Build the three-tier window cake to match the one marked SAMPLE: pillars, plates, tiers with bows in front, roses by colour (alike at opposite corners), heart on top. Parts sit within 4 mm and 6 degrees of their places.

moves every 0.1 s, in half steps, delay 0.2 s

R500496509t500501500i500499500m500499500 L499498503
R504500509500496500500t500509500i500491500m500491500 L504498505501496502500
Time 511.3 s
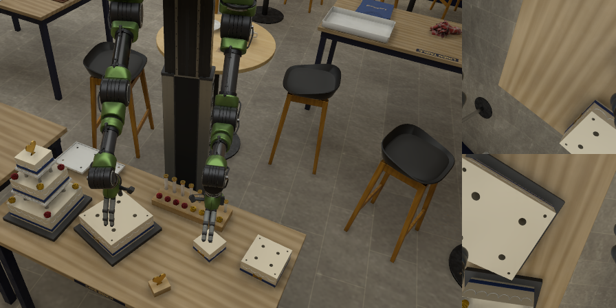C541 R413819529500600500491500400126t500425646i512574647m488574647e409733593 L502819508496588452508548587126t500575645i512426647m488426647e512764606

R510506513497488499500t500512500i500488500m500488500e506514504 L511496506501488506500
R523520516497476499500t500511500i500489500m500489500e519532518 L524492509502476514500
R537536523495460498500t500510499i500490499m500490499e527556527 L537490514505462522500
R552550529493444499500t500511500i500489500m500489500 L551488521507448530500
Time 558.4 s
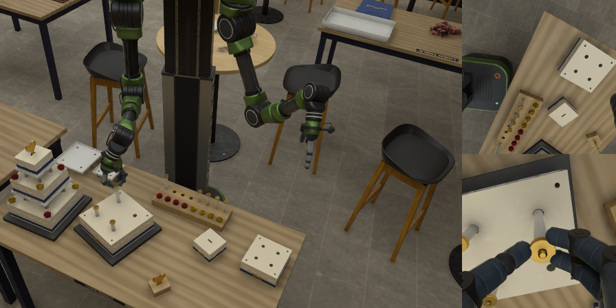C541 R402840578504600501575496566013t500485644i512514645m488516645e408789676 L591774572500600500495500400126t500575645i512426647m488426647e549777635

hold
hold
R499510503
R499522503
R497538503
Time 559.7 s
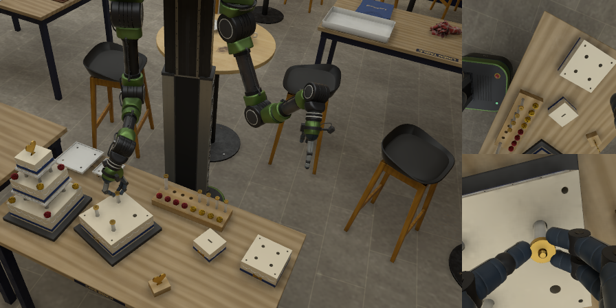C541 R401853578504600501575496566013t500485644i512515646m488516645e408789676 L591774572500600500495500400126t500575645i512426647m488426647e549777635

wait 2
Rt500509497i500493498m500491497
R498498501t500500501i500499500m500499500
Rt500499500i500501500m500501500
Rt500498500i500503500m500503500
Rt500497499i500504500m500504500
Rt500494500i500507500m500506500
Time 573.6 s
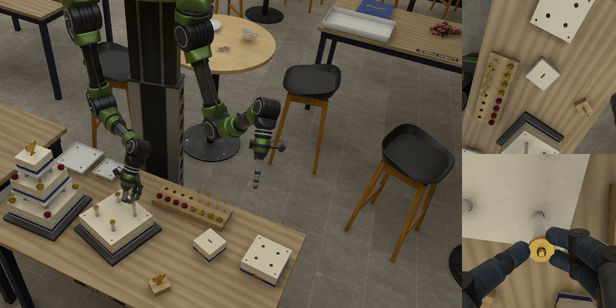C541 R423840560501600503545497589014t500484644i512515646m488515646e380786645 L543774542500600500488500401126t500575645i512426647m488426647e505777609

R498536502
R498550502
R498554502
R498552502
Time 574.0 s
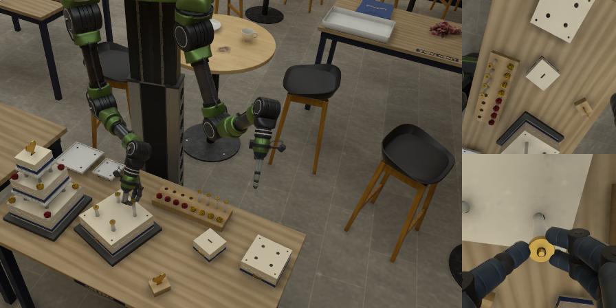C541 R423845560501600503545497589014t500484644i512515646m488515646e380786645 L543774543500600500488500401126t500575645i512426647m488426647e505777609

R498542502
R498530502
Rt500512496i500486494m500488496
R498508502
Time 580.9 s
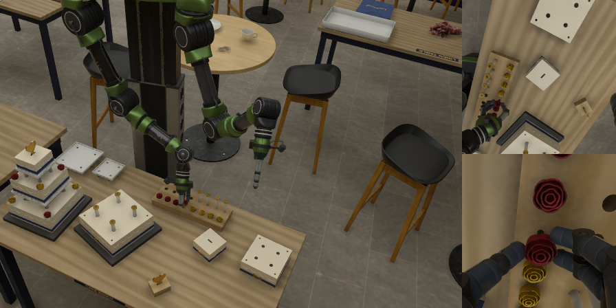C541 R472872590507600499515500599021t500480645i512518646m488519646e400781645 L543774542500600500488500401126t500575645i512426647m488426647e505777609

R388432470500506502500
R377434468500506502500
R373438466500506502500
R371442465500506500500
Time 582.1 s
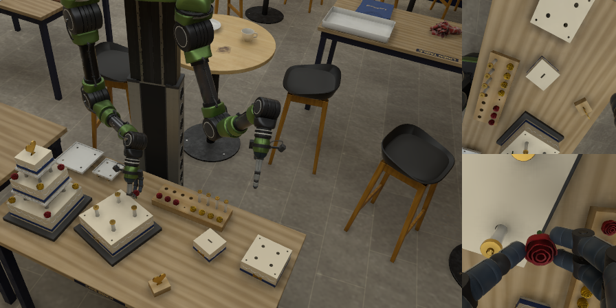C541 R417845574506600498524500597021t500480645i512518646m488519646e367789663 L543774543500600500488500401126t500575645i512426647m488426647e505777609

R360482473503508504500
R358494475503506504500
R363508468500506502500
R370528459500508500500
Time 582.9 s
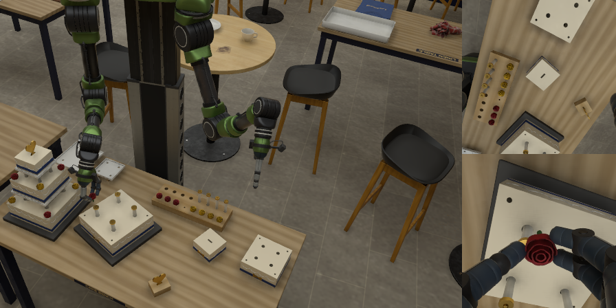C541 R376845562506600500531498595021t500480645i512518646m488519646e367789664 L543774543500600500488500401126t500575645i512426647m488426647e505777609

R486540486
hold
hold
R498502502
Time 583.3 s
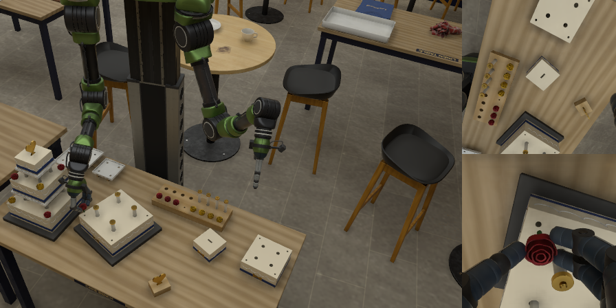C541 R371854557507600498532500595021t500480645i512518646m488519646e368789661 L543774542500600500488500401126t500575645i512426647m488426647e505777609

hold
hold
hold
R498504502
R498510502502500500500
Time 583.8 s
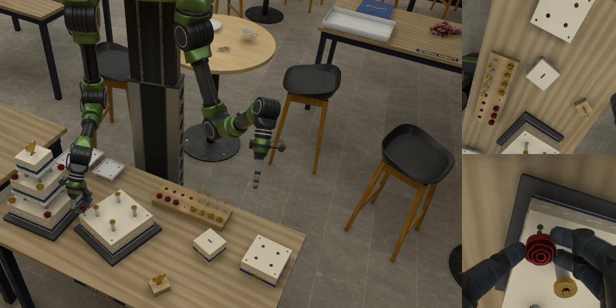C541 R371854557507600498532500595021t500480645i512518646m488519646e368789661 L543774542500600500488500401126t500575645i512426647m488426647e505777609

R498516502504500497500
R498518500
R498518500
R498520502
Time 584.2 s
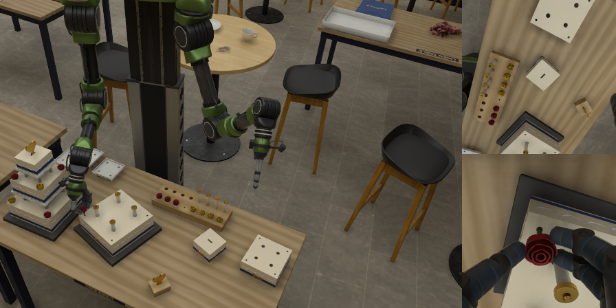C541 R371856557507600499532499595021t500480645i512518646m488519646e368789660 L543774543500600500488500401126t500575645i512426647m488426647e505777609

R498524502
R498526502
R498524502
R498520502
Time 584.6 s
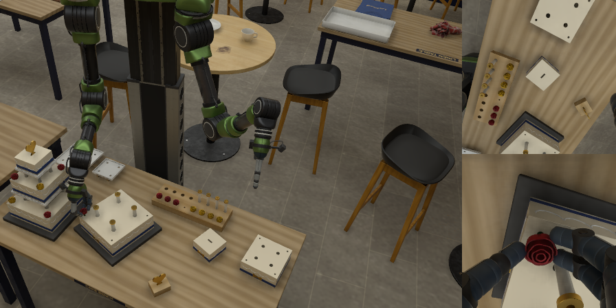C541 R371860557508600499532498595021t500480645i512518646m488519646e368789659 L543774542500600500488500401126t500575645i512426647m488426647e505777609

hold
hold
hold
hold
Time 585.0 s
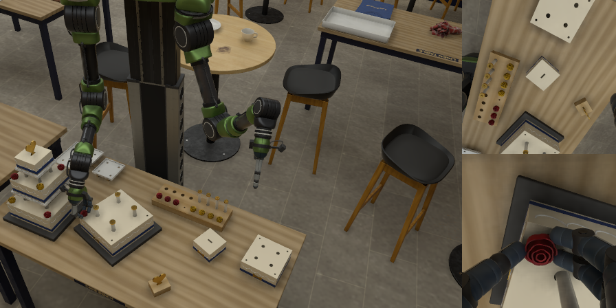C541 R371863557508600499532498595021t500480645i512518646m488519646e368789659 L543774542500600500488500401126t500575645i512426647m488426647e505777609

Rt500505498i500496499m500494498
Rt500502500i500499500m500498500
Rt500499500i500501500m500501500
Rt500498500i500502500m500502500
Rt500497500i500503500m500503500
Rt500496500i500505500m500504500
Rt500495500i500506500m500506500
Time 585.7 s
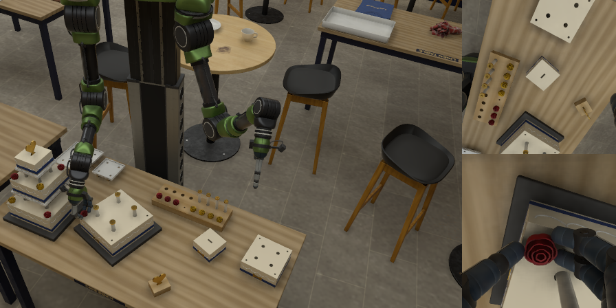C541 R371863557508600499532498595026t500478645i512520646m488521647e368789659 L543774542500600500488500401126t500575645i512426647m488426647e505777609

Ri500505500
hold
R498496502t500499501i500502500
R498484502t500499501
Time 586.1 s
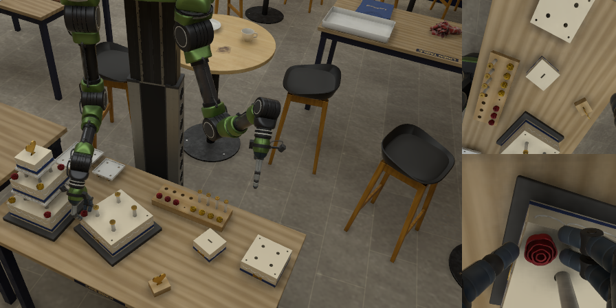C541 R371863557508600499532498595036t500473645i512526647m488526647e368789659 L543774542500600500488500401126t500575645i512426647m488426647e505777609

R500470502
R508446509
R517426519498502502500
R543414538
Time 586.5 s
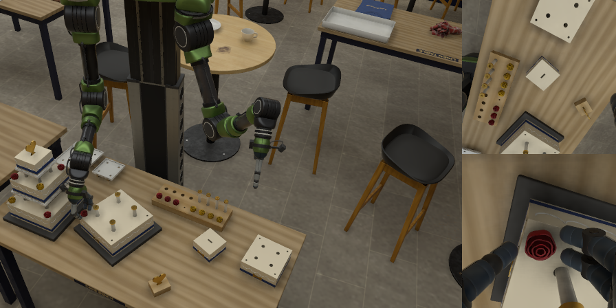C541 R371859557508600499533498595038t500472646i512527647m488527647e368789660 L543774542500600500488500401126t500575645i512426647m488426647e505777609

R570414553498504502500
R596430563
R614450566498504500500
R626474564500504500500
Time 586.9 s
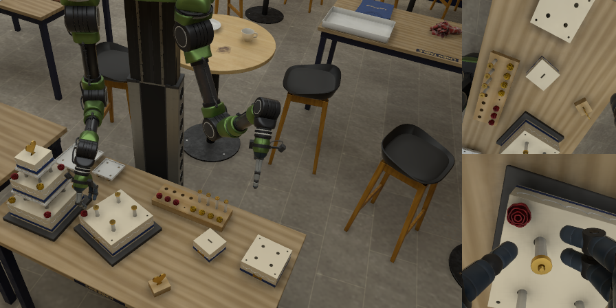C541 R380846564506600498534500594038t500472646i512527647m488527647e367789667 L543774543500600500488500401126t500575645i512426647m488426647e505777609

R634492561
R637508556502504498500
R639520554
R638530552502504498500
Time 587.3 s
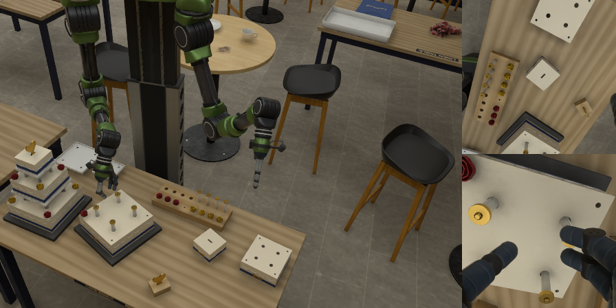C541 R401843573506600497536500593038t500472646i512527647m488527647e365789668 L543774543500600500488500401126t500575645i512426647m488426647e505777609

R638538550
R638542548
R636546549500502498500
R634548549500504498500
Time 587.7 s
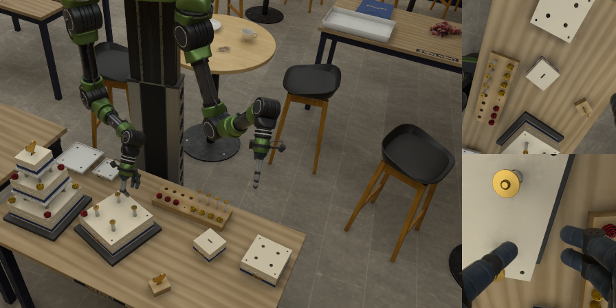C541 R423849581506600498537500593038t500472646i512527647m488527647e368789662 L543774542500600500488500401126t500575645i512426647m488426647e505777609

R634550549
R631552547
R629556546500502498500
R616558542500502498500
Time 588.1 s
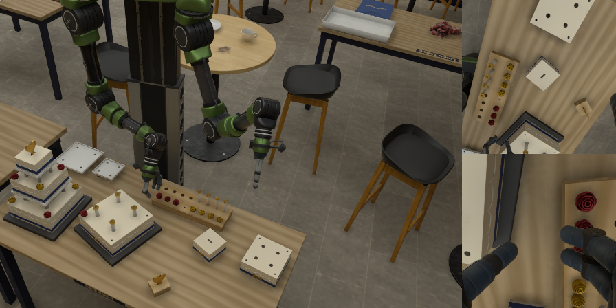C541 R444857588506600497539500592038t500472646i512527647m488527647e378788655 L543774542500600500488500401126t500575645i512426647m488426647e505777609

R599558536
R567552525
R537544516
R515528508
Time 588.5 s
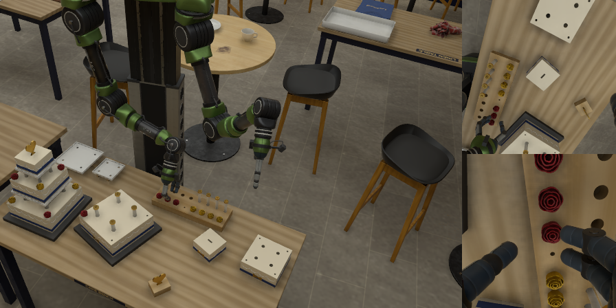C541 R461866594506600497540500592038t500472646i512527647m488527647e391785650 L543774542500600500488500401126t500575645i512426647m488426647e505777609

R505514503
hold
hold
hold
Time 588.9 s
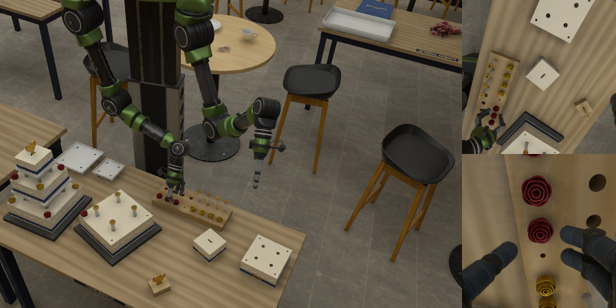C541 R463870594507600497540500592038t500472646i512527647m488527647e394784649 L543774542500600500488500401126t500575645i512426647m488426647e505777609

R498508502500502500500
R496520503
R496532503
R498540502
R498538502
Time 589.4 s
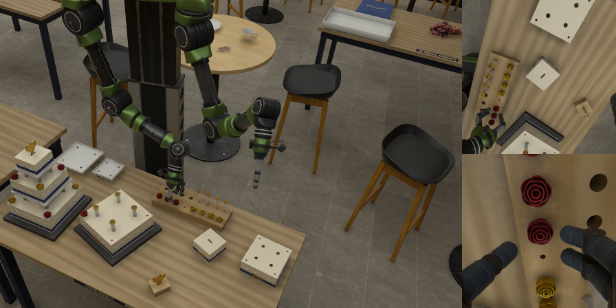C541 R463872594506600497541500591038t500472646i512527647m488527647e395784649 L543774543500600500488500401126t500575645i512426647m488426647e505777609

R498532502
R498520502
hold
hold
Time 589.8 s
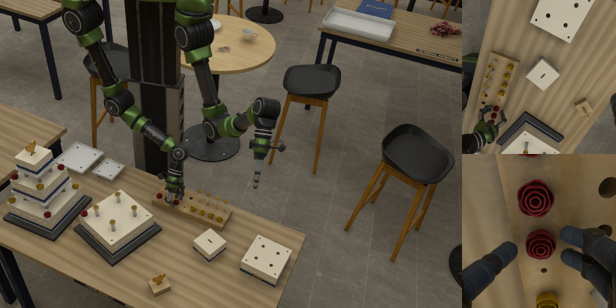C541 R463878594506600497541500591038t500472646i512527647m488527647e398782647 L543774542500600500488500401126t500575645i512426647m488426647e505777609

hold
hold
Rt500506500i500492500m500491500
Ri500490500m500490500
Rt500506500i500495500m500495500
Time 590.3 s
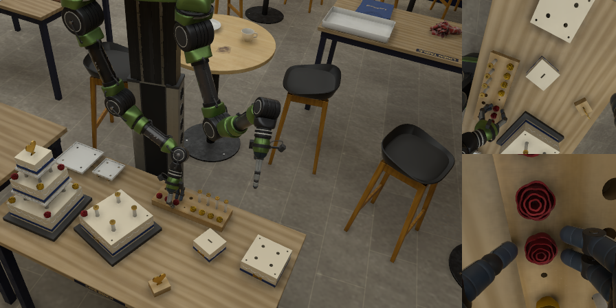C541 R463879594506600497541500591035t500473646i512526647m488525647e399782647 L543774543500600500488500401126t500575645i512426647m488426647e505777609

Rt500506500i500495500m500495500
Rt500502499i500499499m500498499
Rt500505498i500496499m500495498
Rt500508497i500494498m500492497
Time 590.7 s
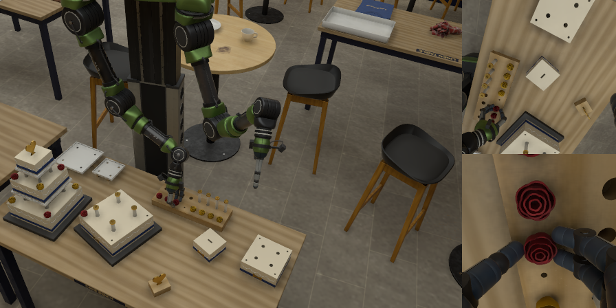C541 R463879594506600497541500591024t500478646i512519647m488520647e399782647 L543774542500600500488500401126t500575645i512426647m488426647e505777609

Ri500494498
R498492502t500508497i500494498
R498482500m500492498
R498470502
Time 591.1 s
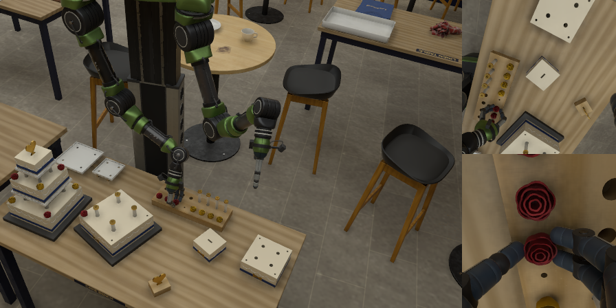C541 R463879594506600497541500591022t500479645i512518646m488519646e398782647 L543774542500600500488500401126t500575645i512426647m488426647e505777609

R498458502
R491448493
R478440475500502500500
R460434454
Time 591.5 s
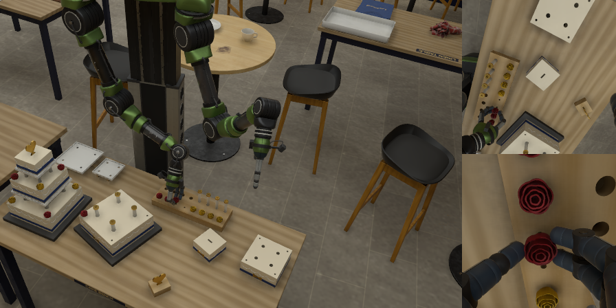C541 R463873594507600497541500591022t500479645i512518646m488519647e395784648 L543774543500600500488500401126t500575645i512426647m488426647e505777609

R442430433500504500500
R430432418
R422432409498504500500
R420436406498504502500
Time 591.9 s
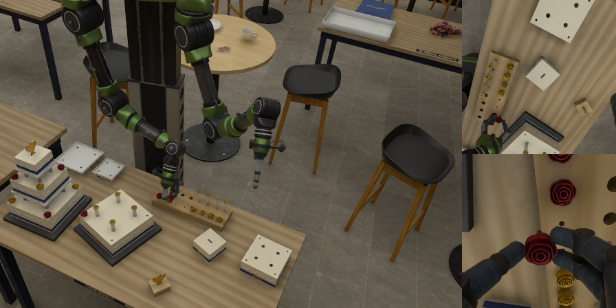C541 R456863585507600497542499591022t500479645i512518646m488519647e389785649 L543774542500600500488500401126t500575645i512426647m488426647e505777609

R419440404
R422454407500504502500
R427470417500504500500
R443488436498504500500
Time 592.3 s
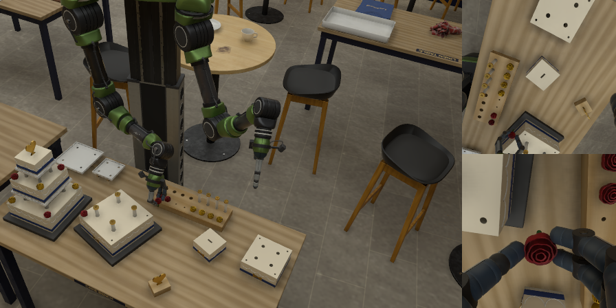C541 R443853570506600497544500590022t500479645i512518646m488519647e385786646 L543774542500600500488500401126t500575645i512426647m488426647e505777609

R463506460
R481514481
hold
R496506501
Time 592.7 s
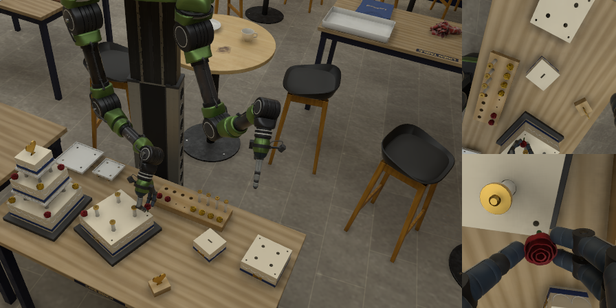C541 R436853561506600497545500589022t500479645i512518646m488519647e384786644 L543774542500600500488500401126t500575645i512426647m488426647e505777609

R498502502
hold
hold
hold
